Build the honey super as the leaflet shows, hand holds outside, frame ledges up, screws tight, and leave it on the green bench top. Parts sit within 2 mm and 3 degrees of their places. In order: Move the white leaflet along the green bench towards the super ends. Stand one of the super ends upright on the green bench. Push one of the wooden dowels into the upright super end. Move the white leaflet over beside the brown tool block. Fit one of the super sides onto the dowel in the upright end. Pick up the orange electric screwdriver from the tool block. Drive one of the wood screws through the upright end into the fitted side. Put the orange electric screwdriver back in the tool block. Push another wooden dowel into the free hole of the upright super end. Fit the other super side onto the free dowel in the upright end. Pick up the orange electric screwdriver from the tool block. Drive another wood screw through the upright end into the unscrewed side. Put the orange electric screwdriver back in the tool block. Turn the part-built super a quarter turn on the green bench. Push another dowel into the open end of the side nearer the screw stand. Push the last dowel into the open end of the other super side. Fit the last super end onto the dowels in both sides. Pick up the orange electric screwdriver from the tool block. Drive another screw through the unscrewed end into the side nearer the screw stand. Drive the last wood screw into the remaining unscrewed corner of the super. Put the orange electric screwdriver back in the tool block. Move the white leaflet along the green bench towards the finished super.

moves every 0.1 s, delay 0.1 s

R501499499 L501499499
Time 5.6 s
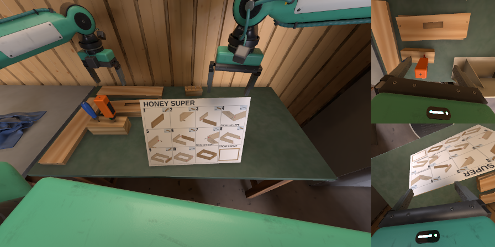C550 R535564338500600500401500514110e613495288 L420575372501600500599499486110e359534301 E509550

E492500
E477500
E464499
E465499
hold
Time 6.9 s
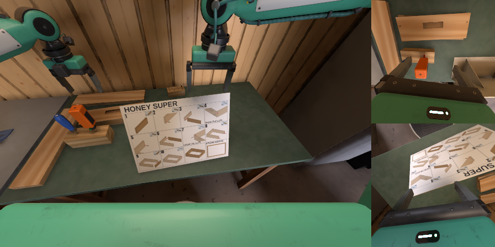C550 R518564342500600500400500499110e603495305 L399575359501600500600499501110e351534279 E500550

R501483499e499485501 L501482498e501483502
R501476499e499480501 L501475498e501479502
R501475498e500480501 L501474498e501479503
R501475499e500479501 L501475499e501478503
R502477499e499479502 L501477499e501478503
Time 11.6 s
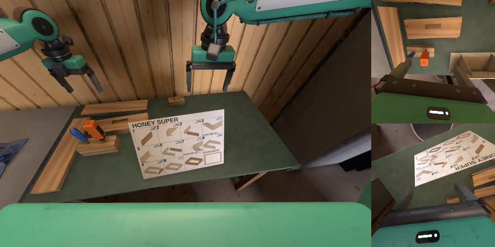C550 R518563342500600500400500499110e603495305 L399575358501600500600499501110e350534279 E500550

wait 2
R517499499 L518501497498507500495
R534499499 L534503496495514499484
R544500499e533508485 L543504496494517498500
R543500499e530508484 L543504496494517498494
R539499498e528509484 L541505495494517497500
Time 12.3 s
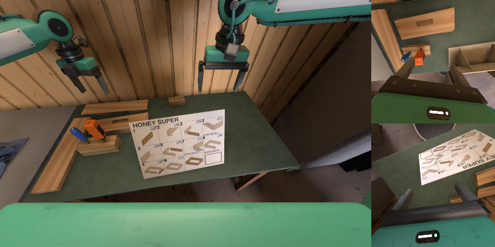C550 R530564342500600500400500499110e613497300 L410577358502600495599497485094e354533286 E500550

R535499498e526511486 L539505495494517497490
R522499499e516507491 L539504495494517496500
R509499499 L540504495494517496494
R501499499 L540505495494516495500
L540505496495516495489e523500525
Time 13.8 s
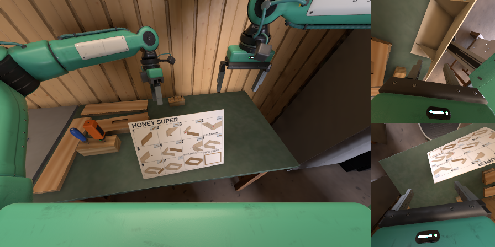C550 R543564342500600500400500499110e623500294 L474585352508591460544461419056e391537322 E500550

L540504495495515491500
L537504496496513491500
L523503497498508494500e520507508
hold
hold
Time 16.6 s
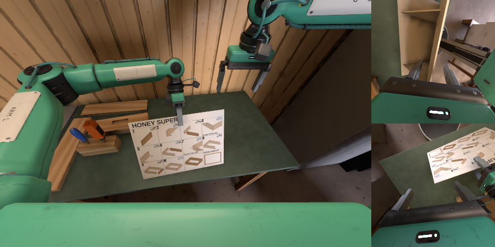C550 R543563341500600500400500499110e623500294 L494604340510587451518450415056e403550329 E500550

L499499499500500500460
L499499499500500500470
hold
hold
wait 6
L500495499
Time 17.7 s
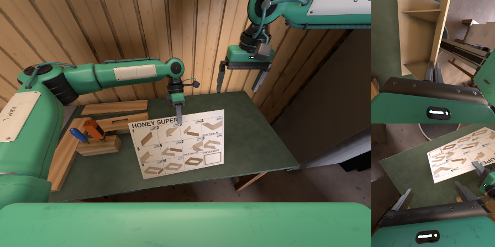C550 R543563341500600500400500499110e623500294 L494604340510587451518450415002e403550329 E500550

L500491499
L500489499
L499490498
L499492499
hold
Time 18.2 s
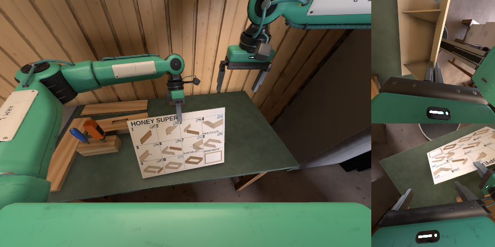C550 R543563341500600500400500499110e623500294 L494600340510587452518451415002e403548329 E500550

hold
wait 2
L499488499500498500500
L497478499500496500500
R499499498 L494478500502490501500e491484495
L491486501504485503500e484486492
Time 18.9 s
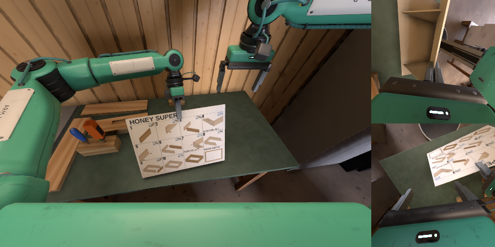C550 R543563341500600500400500499110e623500294 L494595340512587452522451416002e400544327 E500550

L489491502504482503500e482490491
L488492502503482502500
L488493503502482502500
L488494502502482502500
L488495502502481501500
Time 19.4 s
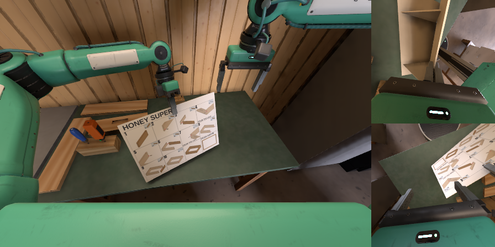C550 R543563341500600500400500499110e623500294 L488591342521591464551458425002e390540322 E500550

L487495502502481500500
L486495502501482500500e481493487
L487496502501482500500
L487496503501481500500
L487497502501481500500
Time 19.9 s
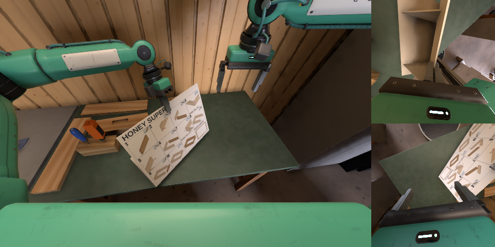C550 R543563341500600500400500499110e623500294 L482589344532592477574461446002e379537314 E500550

L487498502500481499500
L487498502500482498500
L487499503500482497500
L487499503500482497500
L487500502499482497500e483500484
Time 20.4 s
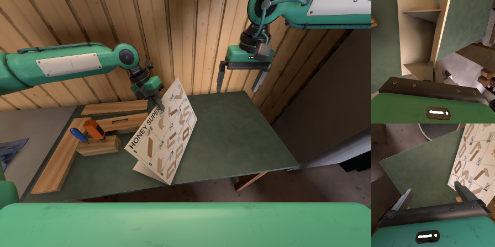C550 R543563341500600500400500499110e623500294 L475589346540591491587459474002e369538306 E500550

L487500502499482496500e483500483
L488502502499482496500
L489505501498482496500
L491511501498485496500
L494518500499490496500
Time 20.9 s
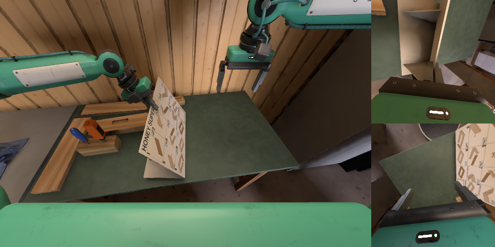C550 R543563341500600500400500499110e623500294 L469591348547588503588453503002e362538299 E500550

L497524500499495498500
L499524499
L500517499e500505502
L500508498
L501504498
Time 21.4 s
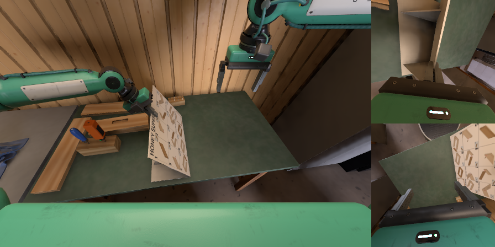C550 R543563342500600500400500499110e623500294 L467603348549587506586450512002e360543297 E500550

L501504498
L500502499
hold
hold
hold
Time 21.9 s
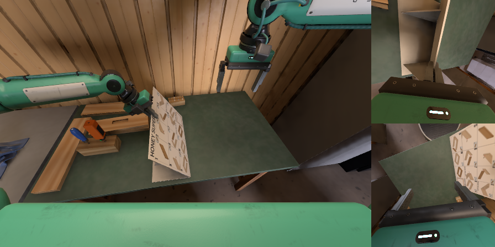C550 R543563342500600500400500499110e623500294 L467604348550586506586450512002e360544297 E500550

hold
L501499499
L501498499500499501540
L501498499500499501540
L500499499500499501540
L500499498500500500530
hold
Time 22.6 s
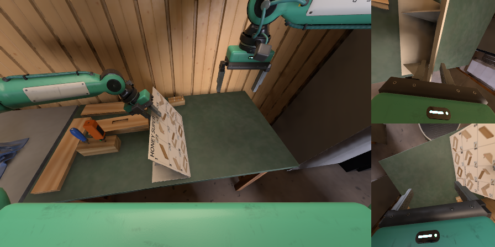C550 R543563342500600500400500499110e623500294 L467604348549587507586450513044e360544297 E500550

L500499499
hold
hold
L499497499
L492485498
L485472497
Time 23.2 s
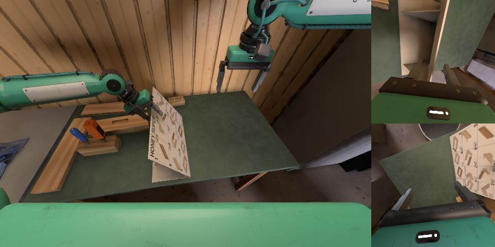C550 R543563342500600500400500499110e623500294 L467603348549587507586450512056e360544297 E500550

L480464496501501500500
L476466497502502501468
L472478503504507504500e492493486
L469491509505513506491e495495491
L468502513506516507500
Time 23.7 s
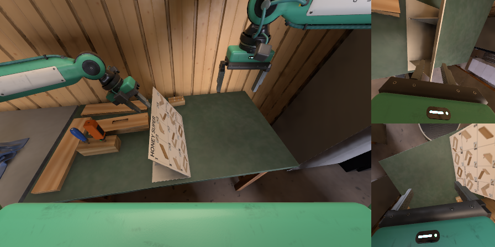C550 R543563342500600500400500499110e623500294 L454588349547588507588453504025e354540288 E500550

L468508514507516508521
L469511514507516508500
L470512515506516508522
L471514515506516507500
L472515515505517507511
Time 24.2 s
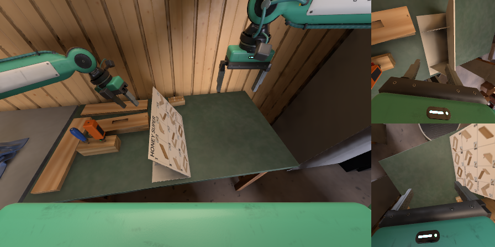C550 R543563342500600500400500499110e623500294 L439593356538593505590465475077e353542286 E500550

L472516515505517508500
L473517515505517508511e504502507
L473518514504517508500e504502507
L474518514504517507511e504503507
L475519514504517507500
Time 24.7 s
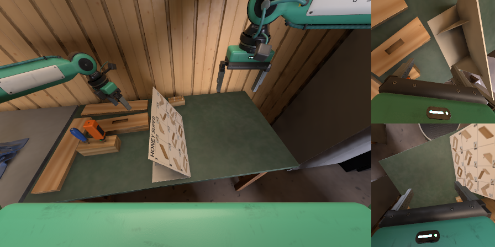C550 R543563342500600500400500499110e623500294 L424602364526596503581480445099e353545287 E500550

L474520514503518507500
L475521514503518507500
L476521514503518507500
L477522514502517507500
L477523513501518507500
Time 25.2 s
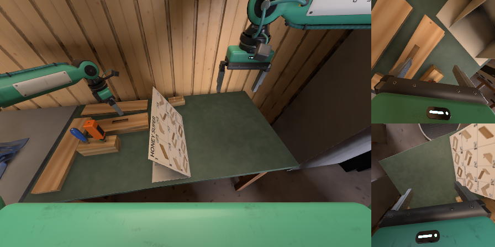C550 R543563342500600500400500499110e623500294 L410613372515599502561492421110e355548291 E500550

L478524512501518507500
L479525512501517507500e509504512
L481527510501517506500
L484529509501516506500
L489534504500510504500
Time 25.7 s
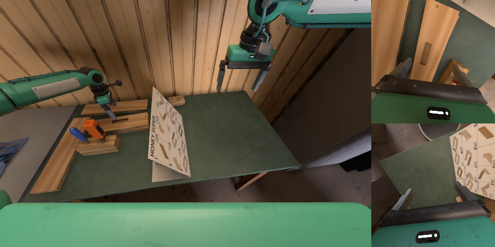C550 R543563341500600500400500499110e623500294 L399626380504600500533499406110e358551296 E500550

L496535501500504502500
L500526499
L501514499
hold
L500500499
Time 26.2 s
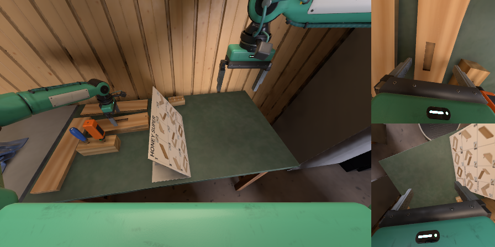C550 R543563341500600500400500499110e623500294 L396641381500600500524500403110e361557299 E500550

hold
hold
L501498499
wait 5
L502499499
hold
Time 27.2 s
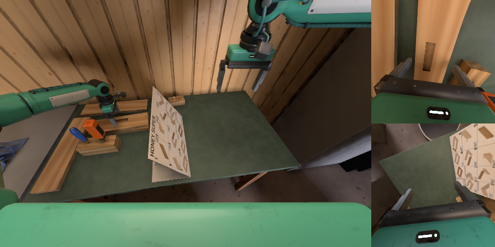C550 R543563341500600500400500499110e623500294 L396642381500600500524500403110e361557299 E500550

hold
hold
L500510501497500499500
L499521502494500498500e515509517
L500523502495500499500e514512515
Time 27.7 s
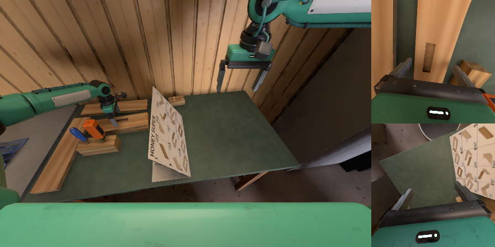C550 R543563342500600500400500499110e623500294 L396646382502600496524495403110e363559302 E500550

L500516501498500500500e509509509
L501509497499500500500
L501501495
L501500495502500500500
L501500497504500501500
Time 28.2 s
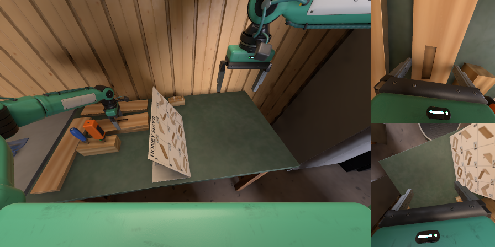C550 R543563341500600500400500499110e623500294 L396652381502600493524493403110e365562303 E500550

L501501498505500501500
L501501499504500501500
L501504499503500501500
L500508499
L500511499
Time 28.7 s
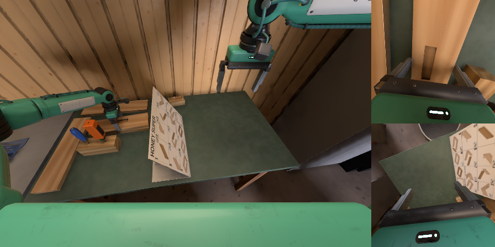C550 R543563342500600500400500499110e623500294 L396653381500600501524500403110e363562301 E500550

L500511499
hold
hold
L500502499
hold
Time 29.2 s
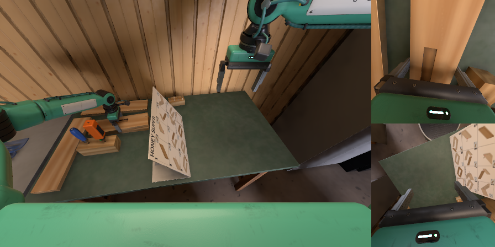C550 R543563342500600500400500499110e623500294 L396656381500600500524500403110e363563301 E500550

hold
hold
R491497498498498507490 L501499499500500500490
R481495497496495514479 L501498499500500500490
R477494497495494517500 L501497499500500500490
R477494496495494517490 L501495499
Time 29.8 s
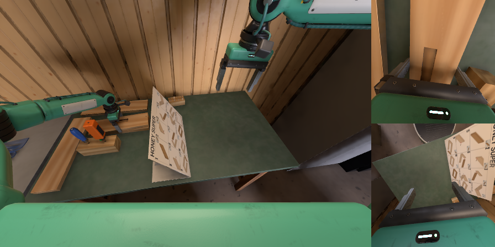C550 R538562341488599496401488495089e625505296 L396656381500600500524500403110e363563301 E500550

R477494495495494517500e504514508 L500485499
R477493496496495517489 L500473500
R477492496497495517500 L500464500500501500500
R478493496497495517490 L499460498500502499500
R478493496497495518500 L495453498501507497500e491481491
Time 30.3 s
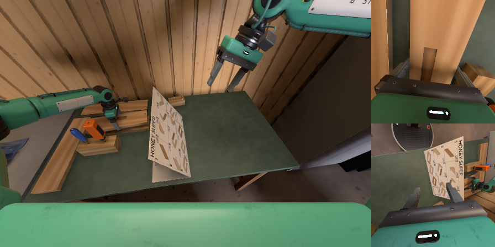C550 R526559340463592486409461488068e627511298 L396648381500600500523500403109e362560299 E500550

R478493496497495518500 L492448496502511496500
R478492496497495518500e501519510 L490444495502513495500
R478491496497495518500e500518510 L491444494502514495500
R478491496498496518500 L493444494503514495500
R478492497498496518500 L495444493503514496500
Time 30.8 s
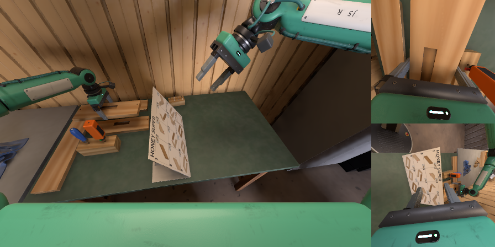C550 R514556338437575477427434483058e629521303 L392622379508600503504502400109e355551291 E500550

R479492497499496518500 L498443492503513496500
R481492497499497517500 L502443491504513495500e495487490
R489494497499498511500 L507445490504514495500e497485492
L511445488504514496500e498486493
L518447486505514496500e499488495
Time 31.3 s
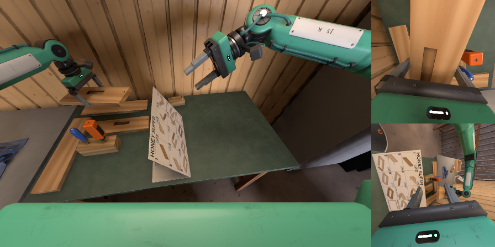C550 R503552337421554471450416482058e628531307 L391594375517598506479510403109e351544283 E500550

L525450484505513496500
L532456483505513496500
L539461483505513496500
L545469482505514496500
L549475482506514496500e505491506
